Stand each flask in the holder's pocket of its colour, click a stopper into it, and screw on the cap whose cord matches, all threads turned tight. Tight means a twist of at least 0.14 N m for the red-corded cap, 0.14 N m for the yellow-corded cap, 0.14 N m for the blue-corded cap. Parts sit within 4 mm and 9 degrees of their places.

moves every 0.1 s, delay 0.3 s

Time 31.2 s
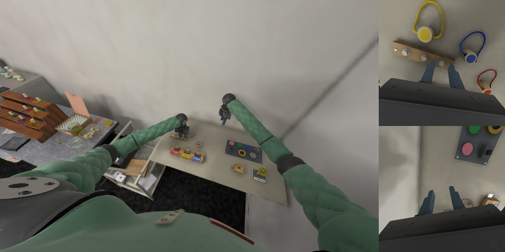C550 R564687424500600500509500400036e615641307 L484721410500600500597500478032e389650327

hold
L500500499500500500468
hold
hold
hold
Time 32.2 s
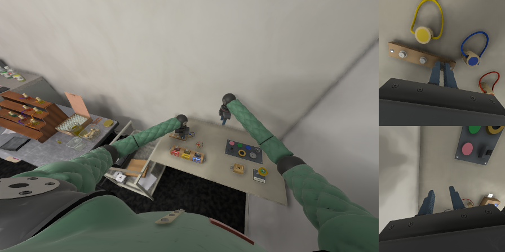C550 R564687424500600500509500400036e615641307 L484723410500600500597500478010e389650327

L506475479
L510475465
L514477453
L515481450e495504492
L515484451
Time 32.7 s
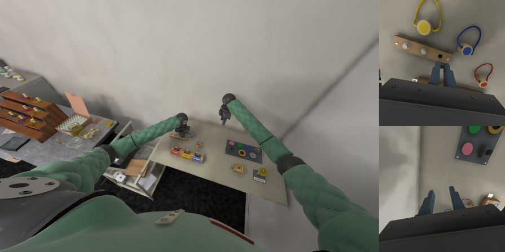C550 R564687424500600500509500400036e615641307 L485715405500600500597500478010e386649326

L513489458
L510492468
L505495481
L503498490
L502500495
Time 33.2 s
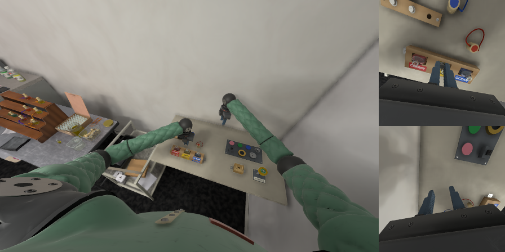C550 R564687424500600500509500400036e615641308 L493704381500600500597500477010e382652320

hold
L500500499
hold
hold
hold
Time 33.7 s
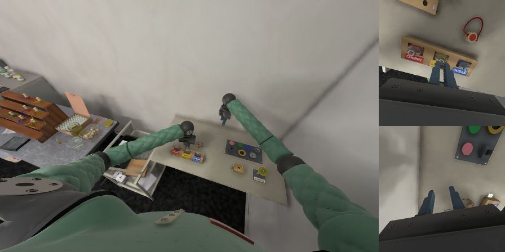C550 R564687424500600500509500400036e615641308 L494703375500600500597500477010e382653318

L500503497
L499506495
L499509495
L500510496
L500510497
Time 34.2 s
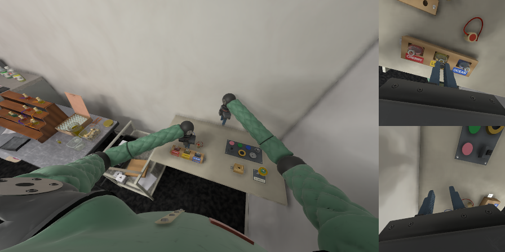C550 R564687424500600500509500400036e615641308 L494703375500600500597500477010e382653318

L500510498
L501510499
L501510499
L500511499
L500513499
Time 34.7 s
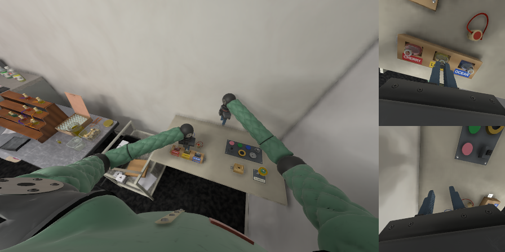C550 R564687424500600500509500400036e615641308 L494708374500600500597500478010e381654316

L500515499
L500516499
L500517499
hold
hold
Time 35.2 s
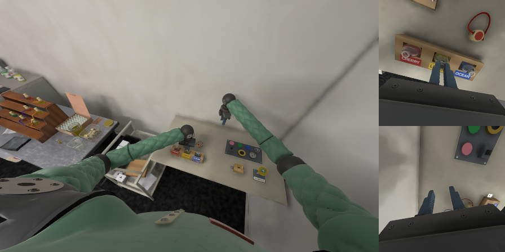C550 R564687425500600500509500400036e615641309 L494710375500600500597500478010e382655317

hold
L500511498
L500506498
L500503498
L500501498501500500518
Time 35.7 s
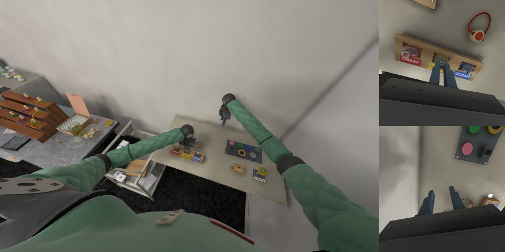C550 R564687425500600500509500400036e615641309 L494710375500600500597500478010e383655317

hold
hold
hold
hold
hold
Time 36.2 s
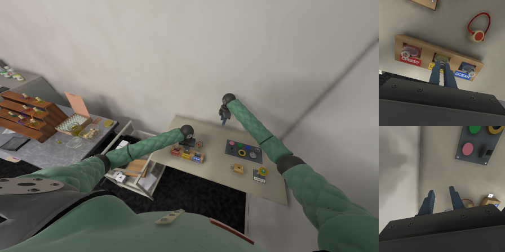C550 R564687424500600500509500400036e615641308 L494710374500600500597500478010e382655315

hold
hold
hold
hold
L500494500
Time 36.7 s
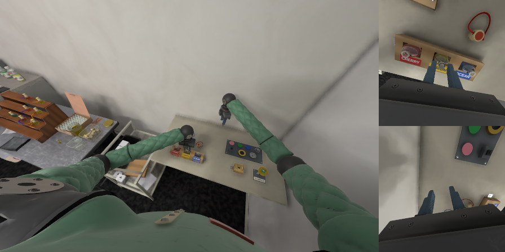C550 R564687424500600500509500400036e615641308 L494710374500600501597500478028e382655315

L499488502500500500504
L493491513
L486498526e499490514
L480505539
L475510548
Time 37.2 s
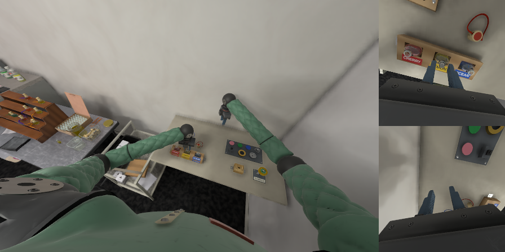C550 R564687424500600500509500400036e615641308 L494707374500600500597500478028e381654316

L472513552
L473514551500500500500
L477512544
L481510534
L488506522
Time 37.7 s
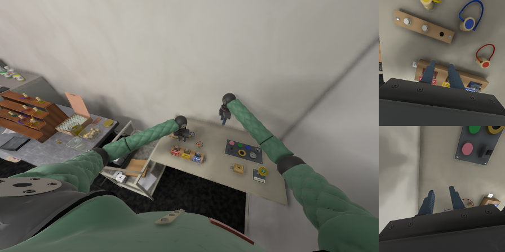C550 R564687424500600500509500400036e615641308 L482710396500600500597500478032e380648322

L495503510
L499501503
L500501501
hold
hold
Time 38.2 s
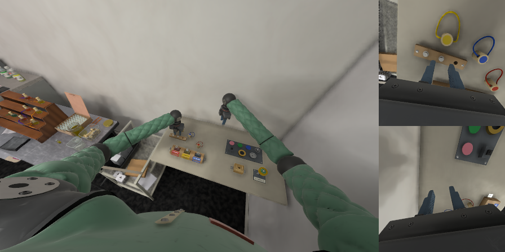C550 R564687424500600500509500400036e615641307 L473715413500600500597500478032e381646326

hold
L500503499
L500506499
L500510499
L500513499
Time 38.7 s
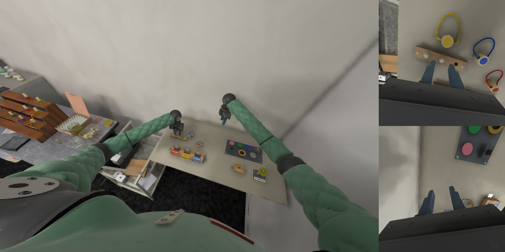C550 R564687424500600500509500400036e615641307 L473715413500600500597500478032e381646327

L501513499
L501511499
L500508499
L500504499
hold
